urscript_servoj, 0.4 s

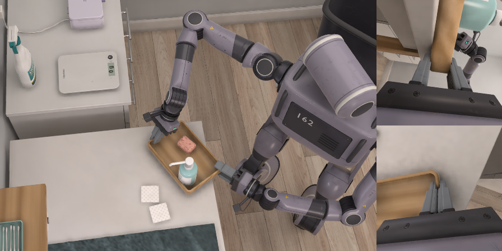R joints 44 91 -52 119 -112 64 49, 411 -454 28, 41 -11 -91, -26 -97 0, 6. L joints 30 2 -62 84 -77 26 16, 362 -212 18, 6 -100 0, 0 0 100, 35. Torso joints 227. Camera 1089 77 1706, -41 -25 -88, -59 80 6
servoj([0.7592, 1.5914, -0.9136, 2.0749, -1.9599, 1.1219, 0.8556]) # right
rq_move(240) # right
servoj([0.5155, 0.0381, -1.0808, 1.4728, -1.3514, 0.4534, 0.2735]) # left
rq_move(161) # left
set_torso([0.227])

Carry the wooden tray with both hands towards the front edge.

servoj([0.7597, 1.5879, -0.9134, 2.0741, -1.9561, 1.1215, 0.8576]) # right
rq_move(255) # right
servoj([0.5159, 0.0360, -1.0807, 1.4705, -1.3506, 0.4537, 0.2722]) # left
rq_move(93) # left
